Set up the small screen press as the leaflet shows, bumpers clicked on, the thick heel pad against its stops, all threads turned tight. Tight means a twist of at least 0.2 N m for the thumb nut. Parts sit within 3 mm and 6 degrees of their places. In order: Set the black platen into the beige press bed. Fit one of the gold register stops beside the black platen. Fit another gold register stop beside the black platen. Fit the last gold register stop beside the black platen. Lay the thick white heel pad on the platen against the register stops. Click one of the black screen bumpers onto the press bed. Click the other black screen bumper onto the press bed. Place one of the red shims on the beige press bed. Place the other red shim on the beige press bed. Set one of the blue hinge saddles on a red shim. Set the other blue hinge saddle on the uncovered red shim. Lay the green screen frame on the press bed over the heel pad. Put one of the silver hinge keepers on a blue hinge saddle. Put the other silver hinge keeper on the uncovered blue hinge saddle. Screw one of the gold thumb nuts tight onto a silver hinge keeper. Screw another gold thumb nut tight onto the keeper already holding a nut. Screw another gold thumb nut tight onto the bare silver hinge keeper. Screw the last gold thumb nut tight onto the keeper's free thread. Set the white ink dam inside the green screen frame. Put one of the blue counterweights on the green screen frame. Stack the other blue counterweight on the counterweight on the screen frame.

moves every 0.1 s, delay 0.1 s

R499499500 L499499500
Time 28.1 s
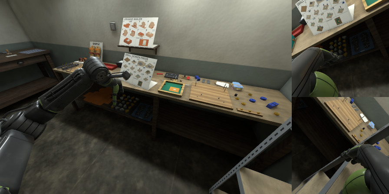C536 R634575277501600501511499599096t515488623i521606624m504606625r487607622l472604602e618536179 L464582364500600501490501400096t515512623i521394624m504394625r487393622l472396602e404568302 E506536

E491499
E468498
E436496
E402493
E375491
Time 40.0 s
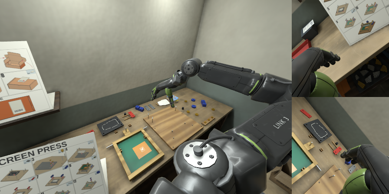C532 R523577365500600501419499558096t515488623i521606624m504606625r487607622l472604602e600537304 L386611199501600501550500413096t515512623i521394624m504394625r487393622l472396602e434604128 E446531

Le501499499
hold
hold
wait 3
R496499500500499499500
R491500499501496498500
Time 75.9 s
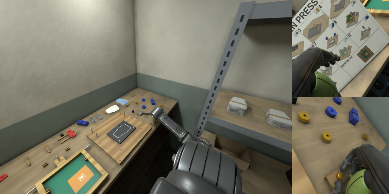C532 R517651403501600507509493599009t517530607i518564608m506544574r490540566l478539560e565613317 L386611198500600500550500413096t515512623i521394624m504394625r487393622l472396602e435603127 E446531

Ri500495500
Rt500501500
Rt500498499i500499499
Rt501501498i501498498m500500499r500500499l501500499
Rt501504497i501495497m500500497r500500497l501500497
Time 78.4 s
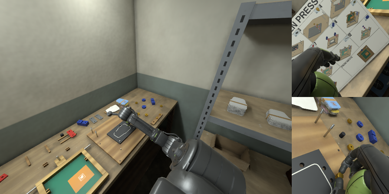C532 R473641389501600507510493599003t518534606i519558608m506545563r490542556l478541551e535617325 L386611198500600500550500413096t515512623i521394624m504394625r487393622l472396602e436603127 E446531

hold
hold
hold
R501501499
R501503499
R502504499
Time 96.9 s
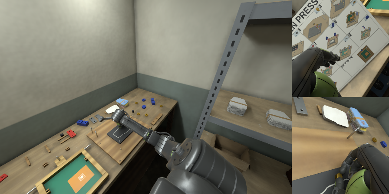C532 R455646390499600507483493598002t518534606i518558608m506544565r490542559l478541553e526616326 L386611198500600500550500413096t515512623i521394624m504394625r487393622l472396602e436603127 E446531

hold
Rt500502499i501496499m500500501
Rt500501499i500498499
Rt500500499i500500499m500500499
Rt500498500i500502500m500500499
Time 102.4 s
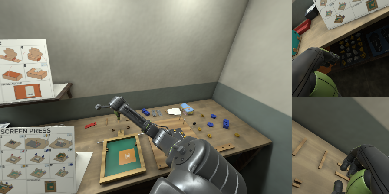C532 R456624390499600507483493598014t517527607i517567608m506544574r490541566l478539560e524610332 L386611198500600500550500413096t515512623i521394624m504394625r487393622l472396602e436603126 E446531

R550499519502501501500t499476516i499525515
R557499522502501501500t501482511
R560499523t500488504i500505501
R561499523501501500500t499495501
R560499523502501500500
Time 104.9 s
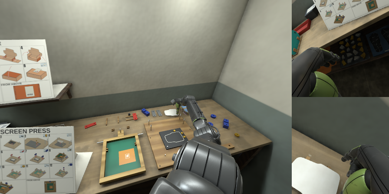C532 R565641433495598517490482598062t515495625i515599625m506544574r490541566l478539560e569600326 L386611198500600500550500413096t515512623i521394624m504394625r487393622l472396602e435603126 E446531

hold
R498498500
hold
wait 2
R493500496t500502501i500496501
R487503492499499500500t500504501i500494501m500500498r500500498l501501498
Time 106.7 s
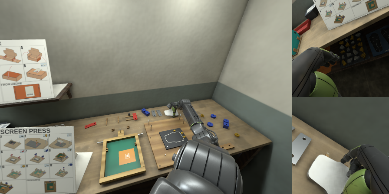C532 R557648429496599515486485598052t515500624i515591625m506544574r490540566l479539560e568605324 L386611198500600500550500413096t515512623i521394624m504394625r487393622l472396602e435603126 E446531

Rt500504501i500498502m500500499
Rt500504501i500495503m500500497r500500498l500500498
Rt500505501i501494500r500500497
Ri501494497m500500497r500500497l501500497
Rt500505500m500500497r500500497
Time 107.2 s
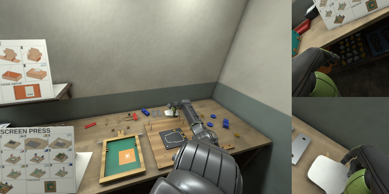C532 R557648429496599515486484598049t515502625i515588624m506544572r490540564l479539558e568605324 L386611198500600500550500413096t515512623i521394624m504394625r487393622l472396602e435603126 E446531

Rr500501498l500501498
Rm500500498
R500498499
R500492499
R499483500
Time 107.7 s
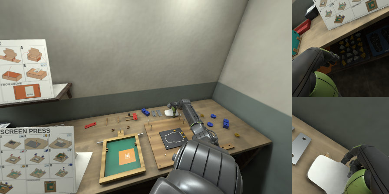C532 R557648429496599515486484598048t515502624i516586621m506544569r490541561l479540556e568605323 L386611198500600500550500413096t515512623i521394624m504394625r487393622l472396602e435603126 E446531

R499470500
R499461499
R499455495
R498454488499499499500e514488498
R496465474498499499500e516497489
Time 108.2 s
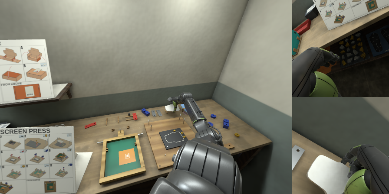C532 R557632429496599515486484598048t515503624i516586621m506544568r490541561l479540556e571601324 L386611198500600500550500413096t515512623i521394624m504394625r487393622l472396602e435603126 E446531

R494479460497498499500
R493492451496498499500
R493496449496498499500
R493500449496498500500
R492500449496498500500
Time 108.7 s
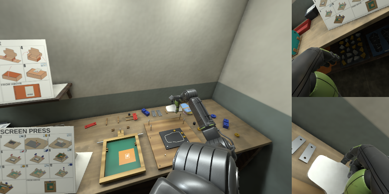C532 R555622408497599511483489598048t515503624i516586621m506544568r490541561l479540556e579605312 L386611198500600500550500413096t515512623i521394624m504394625r487393622l472396602e435603127 E446531

R492501448496497499500
R492500449496497499500
R492500450496498499500
R492502450496498499500
R493509452496497499500
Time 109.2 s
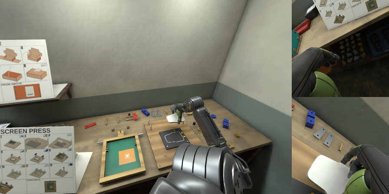C532 R551622381499600505479494598048t515503624i516586621m506544568r490541561l479540556e582612295 L386611198500600500550500413096t515512623i521394624m504394625r487393622l472396602e435603127 E446531

R493518457496498500500
R495528472497499500500
R497535487
R498531497
R499522500
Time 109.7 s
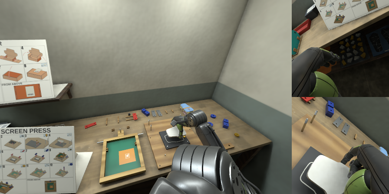C532 R549633363500600501476499597048t515503624i516586621m506544568r490541561l478540556e581618277 L386611198500600500550500413096t515512623i521394624m504394625r487393622l472396602e435603127 E446531

R499511501
hold
hold
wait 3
R500500502
hold
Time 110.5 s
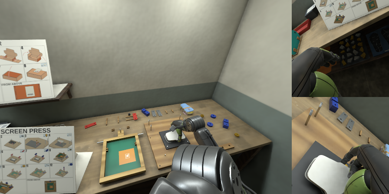C532 R549639363500600501476499597048t515503624i516586621m506544568r490541561l479540556e579619274 L386611198500600500550500413096t515512623i521394624m504394625r487393622l472396602e435603127 E446531

R499500501
hold
hold
R499502501498500499500
R498503502496501499500
R497504502495501499500
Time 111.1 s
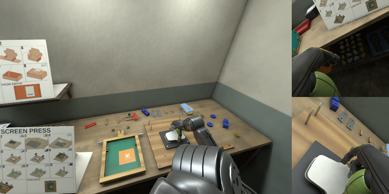C532 R549640364501600499476501597048t515503624i516586621m506544568r490541561l479540556e579619275 L386611198500600500550500413096t515512623i521394624m504394625r487393622l472396602e435603127 E446531

R497504502494501498500
R497504502495501498500
R498504502495501498500
R498505501497500499500
R499505501
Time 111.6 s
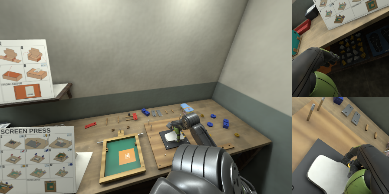C532 R548642364503599489478511597048t515503624i516586621m506544568r490541561l479540556e580618281 L386611198500600500550500413096t515512623i521394624m504394625r487393622l472396602e435603127 E446531

R499504500
R500503500
R501503502
R502502503
R502502503
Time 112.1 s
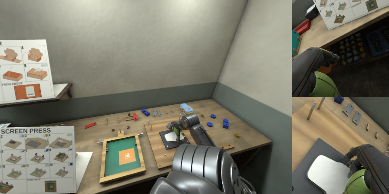C532 R548643365503599490478510597047t515502624i516585620m506544568r490541561l479540556e579619281 L386611198500600500550500413096t515512623i521394624m504394625r487393622l472396602e435603127 E446531

hold
hold
hold
R501502500500500500500
R501502500501500500500
R501502500502500500500
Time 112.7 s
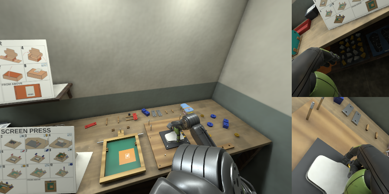C532 R548643365502600491478509597047t515502624i516585620m506544568r490541561l478540556e579618281 L386611198500600500550500413096t515512623i521394624m504394625r487393622l472396602e435603127 E446531

R501502500502501500500
R501501500501501500500
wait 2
R500501501
Rt501504500i500498500r500500499
Rt500501500i500499500r500500499
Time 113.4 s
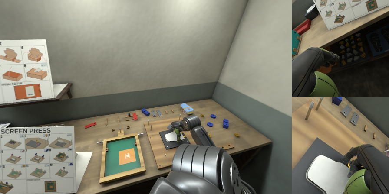C532 R548644365502600494478507597047t515502624i516586621m506544568r490541561l479540556e579619278 L386611198500600500550500413096t515512623i521394624m504394625r487393622l472396602e435603127 E446531

Rt500499500i500501502r500500501
Rt500498500i500502504r500500501
hold
hold
R500502501499500500500t500496500i500509502
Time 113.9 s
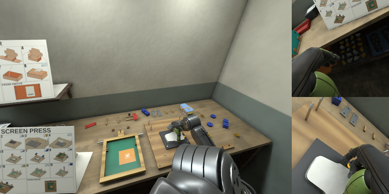C532 R548643365502600494478506597050t515499624i516585624m506544568r490541562l478540556e579619279 L386611198500600500550500413096t515512623i521394624m504394625r487393622l472396602e435603127 E446531

R500495501t500495500i500513501m500500503r500500502l500500502
R501486502i500515500m500500504
R508473507500503500500t499501500i499506499m500500504
R517466513500506500500t500508500i499493499m500500503r500499503l501499503
R531475522501510500500t500511497i499486494m500500502
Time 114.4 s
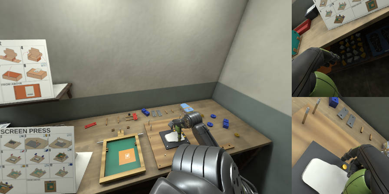C532 R550637366502600494480506598062t515495624i516600625m506544572r490541563l478540557e580617281 L386611198500600500550500413096t515512623i521394624m504394625r487393622l472396602e435603127 E446531

R541488530502513500500t500513490i500486489
R547497534502514500500t501513483i501487484
R548499535502514500500t501510486i502490489
R547500534502514500500t501511491i502490494
R547500534502514499500t499502499i499501500l500500499
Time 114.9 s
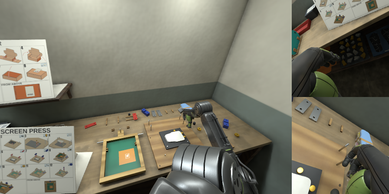C532 R571630381499600496502504600030t516515609i516577609m506544574r491540566l479539560e583613291 L386611198500600500550500413096t515512623i521394624m504394625r487393622l472396602e435603127 E446531

R547503534503514499500t500504499i500498499m500500498r499501498l500500498
R544508532503514499500t500503500i500496500m500500501r499500500l500501500
R532522523502510499500t501504499m500500501l500500501e498495512
R518535514501506499500r500500501l500500501e496502503
R508535506
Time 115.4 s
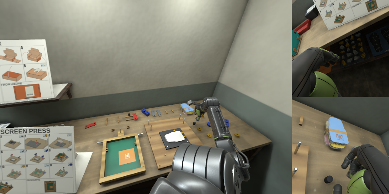C532 R594635397498600499525501597020t516522607i517570608m506544574r490540566l479539559e583608302 L386611198500600500550500413096t515512623i521394624m504394625r487393622l472396602e435603127 E446531

R501525501t500499500i500499499
R498512499501500499500t500500499i501498499m500500498r500500498l500500498
R499504500t500501500i500500499m500500499r500501500l501500500
Ri500498500r500500499l500500499
R499499500i499501500m500500501r500500501l500500501
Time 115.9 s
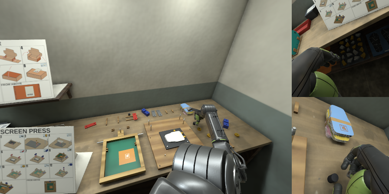C532 R596646398499600500528500596018t517523606i517568607m506544573r490540565l479539559e581611301 L386611198500600500550500413096t515512623i521394624m504394625r487393622l472396602e435603127 E446531

R499500500
R498505499
R498511499i500501500
R498514499
R498514500500500499500
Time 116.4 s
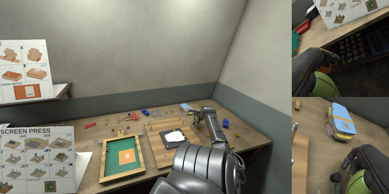C532 R596650398499600500528500596018t517524606i517570607m506544574r490540566l478539560e580612301 L386611198500600500550500413096t515512623i521394624m504394625r487393622l472396602e435603127 E446531

R498508500
hold
hold
R499499500t501505500i501495500
hold
Ri500495500
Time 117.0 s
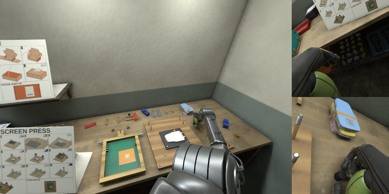C532 R596653398500600500528500596016t517525606i517569607m506544574r490540566l478539560e579613300 L386611198500600500550500413096t515512623i521394624m504394625r487393622l472396602e435603127 E446531

Rt500502500i500495500
Ri500495500
Rt500502500i501495500
Rt500503500i501495500
Rt500502500i500499500
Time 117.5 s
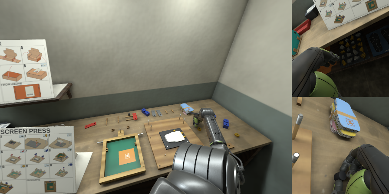C532 R596653398500600500528500596008t517530607i518561608m506544574r490540566l478539560e579613300 L386611198500600500550500413096t515512623i521394624m504394625r487393622l472396602e435603127 E446531

Rt500501499i500498499l501500499
Rt500504497i500496497m500500497r500500497l501500497
Rt501505497i501494497
Rm500500497r500500497l501500497
Rt500505498i501493497m500500497r500500497l501500497
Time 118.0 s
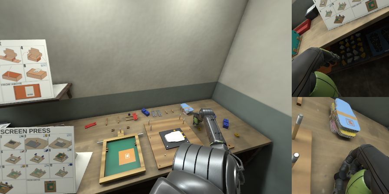C532 R596653398500600500528500596005t518532606i518560608m506544572r490540564l479539557e579613300 L386611198500600500550500413096t515512623i521394624m504394625r487393622l472396602e435603127 E446531

Rm500500497
Rm500500497r500500497l500500498
Rm500500497r500501497l500500498
hold
Rt500504498m500500497r500501498l500501498
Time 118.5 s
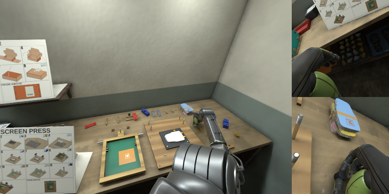C532 R596653398500600500528500596005t518532606i518560608m506544567r490540559l479539554e579613300 L386611198500600500550500413096t515512623i521394624m504394625r487393622l472396602e435603127 E446531

R499499499
hold
Rm500501498r499501499l500501499
hold
hold
R499491500r500501499l500501499
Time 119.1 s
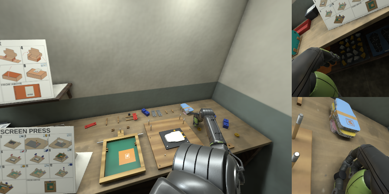C532 R595653398500600500528500596005t518532606i518560608m506545563r490542557l478541551e579613300 L386611198500600500550500413096t515512623i521394624m504394625r487393622l472396602e435603127 E446531

R498482497500499500500
R494475486500495500500
R490473473500491500500
R486480459500487500500
R482488450500486500500
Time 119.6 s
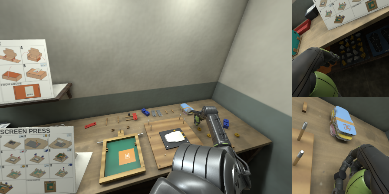C532 R594644392500600500521500598005t518532606i518560608m506545563r490542556l478542550e582612295 L386611198500600500550500413096t515512623i521394624m504394625r487393622l472396602e435603126 E446531

R481493446499485501500
R481494446499485501500
R480495446499485501500
R480496446500485501500
R482498450500486501500
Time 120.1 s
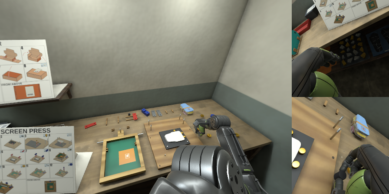C532 R584640365500600500495500600005t518532606i518560608m506545563r490542556l478542550e584614270 L386611198500600500550500413096t515512623i521394624m504394625r487393622l472396602e435603127 E446531

R484503456499488500500
R489510472499492500500
R495515488499495501500
R498511497
hold
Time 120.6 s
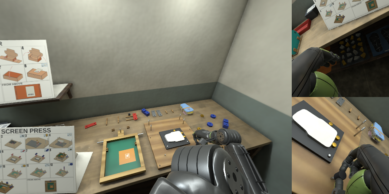C532 R578643347500600500476500597005t518532606i518560608m506545563r490542556l478542550e581614252 L386611198500600500550500413096t515512623i521394624m504394625r487393622l472396602e435603127 E446531

hold
Rt500504499i502492496r500501500
hold
hold
R500500502
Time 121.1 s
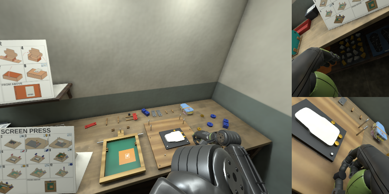C532 R578644346499600500476500597005t518532607i519560608m506545563r490543556l478542550e581614251 L386611198500600500550500413096t515512623i521394624m504394625r487393622l472396602e435603127 E446531

hold
hold
hold
R500501501501500500500
R500502502
R499502502501500499500
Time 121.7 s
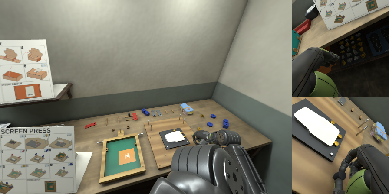C532 R578644346499600501476499597005t518532607i519560608m506545563r490543556l478542550e580614251 L386611198500600500550500413096t515512623i521394624m504394625r487393622l472396602e435603127 E446531

R499502503502500499500
R499503502
R499505501
R499505501
R499505501
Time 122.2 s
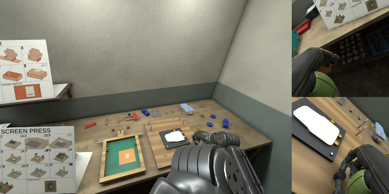C532 R578646347500600503476497597005t518532607i519560608m506545563r490543556l478542550e579615251 L386611198500600500550500413096t515512623i521394624m504394625r487393622l472396602e435603127 E446531

R499505501
R499505501
R500504501
hold
R499500501
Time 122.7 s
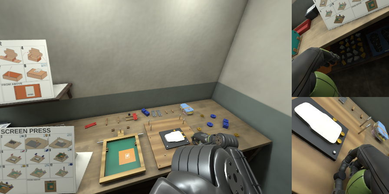C532 R578648347500600503476497597005t518532607i519560608m506545563r490543556l478542550e578616251 L386611198500600500550500413096t515512623i521394624m504394625r487393622l472396602e435603127 E446531

R500500501
hold
hold
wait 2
Rt501506497i501491495l500500501
R500500500t501514493i502485491m500500502r500499501l501499502
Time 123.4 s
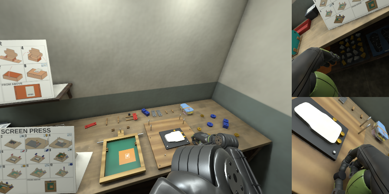C532 R578648347500600503476497597006t518532607i519560608m506545563r490543556l478542550e578615251 L386611198500600500550500413096t515512623i521394624m504394625r487393622l472396602e435603127 E446531

Rt502523486i504478484
R499502500t503525484i505476481m500500501l501500500
R499505500t503526484i505475481m500500499r500501499
R499507500
R500509500
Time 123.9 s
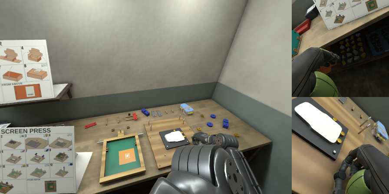C532 R578649347500600503476497597005t518532606i518560608m506545564r490542557l479541551e578616250 L386611198500600500550500413096t515512623i521394624m504394625r487393622l472396602e435603127 E446531

R500511500m500500499
R500513500
R500515500
R499515500
R499517500
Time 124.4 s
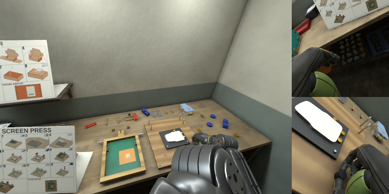C532 R578649348500600504476496597005t518533605i518560607m506545563r490543556l479542551e578616251 L386611198500600500550500413096t515512623i521394624m504394625r487393622l472396602e435603128 E446531

R499519501i506474483
R500501502499500500500
hold
hold
hold
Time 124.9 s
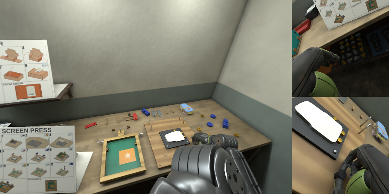C532 R578649348500600504476496597005t519533606i518560608m506545563r490543556l479542551e578616251 L386611199500600500549500413096t515512623i521394624m504394625r487393622l472396602e435603128 E446531

hold
hold
R500500501
hold
Rt503526483i506475481
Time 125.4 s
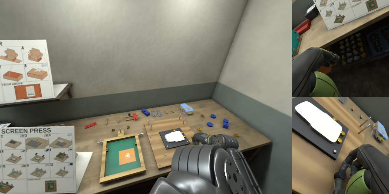C532 R578649347501600504476496597005t518533607i518560608m506545563r490543556l479542551e578616250 L386611198500600500550500413096t515512623i521394624m504394625r487393622l472396602e435603127 E446531

hold
R500500501
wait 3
Rt502524485i505476483
Rt501512494i502488494
Rt500499500i499500500
Rt500497500i500502500
Rt500495500i500505500
Rt500495500
R499500501t500498500
Rt499500500i499502499m500499505r500498503l500499501
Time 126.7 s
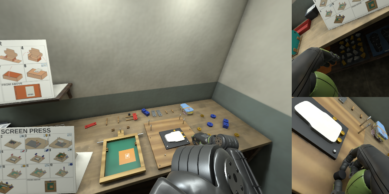C532 R578649347501600504476496597012t519528607i518564609m506545563r490543556l479542551e578615250 L386611198500600500550500413096t515512623i521394624m504394625r487393622l472396602e435603127 E446531

Rt499500500i499502499m500499506r500499503l500498505
R499494500499499500500m500500506r500498506l500499504
R498486500m500500506r500499505l500499503
R496483501499491500500m500500505r500500504l500500502
R493485502500481500500t500503500i500497500m500500504r500500504l501499504
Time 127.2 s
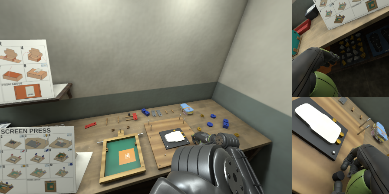C532 R578646347501600503475497597013t518527607i517567608m506544570r490541562l478540556e579614250 L386611198500600500550500413096t515512623i521394624m504394625r487393622l472396602e435603127 E446531

R490488503499473500500t500504499i501497499
R487491504499471500500t500501500i500499500r500499502
R485494505499470500500t500503498i501496498r500499500
R484496505500469500500t500499500i500499500e512493525
R483497505500470500500t500502499i500497499r500500499
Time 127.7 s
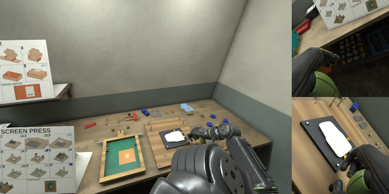C532 R572641348500600502435498576009t518530606i518564607m506544574r490540566l479539559e589607258 L386611198500600500550500413096t515512623i521394624m504394625r487393622l472396602e435603127 E446531

R482499505499470500500t500499501i500501501r499500500
R483500505499470500500i500501501
R483500505500469500500t500499501
R483501504500469500500
R483503504500470500500r501500500
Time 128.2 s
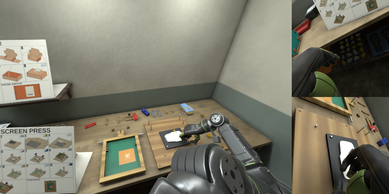C532 R563640351499600501404499528008t518530606i518563608m506544574r490540566l479539559e594603274 L386611198500600500550500413096t515512623i521394624m504394625r487393622l472396602e435603127 E446531

R485506504500471500500
R487508504500473499500
R491512503500480499500
R495515501500489500500
R498512500
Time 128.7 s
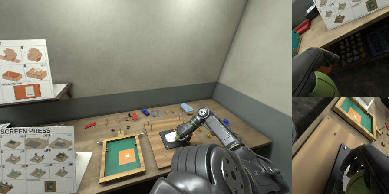C532 R556644352500600501402500479009t518530607i518563608m506544574r491540566l479539559e594600289 L386611198500600500550500413096t515512623i521394624m504394625r487393622l472396602e435603127 E446531

hold
hold
hold
hold
R498500503
R498500505
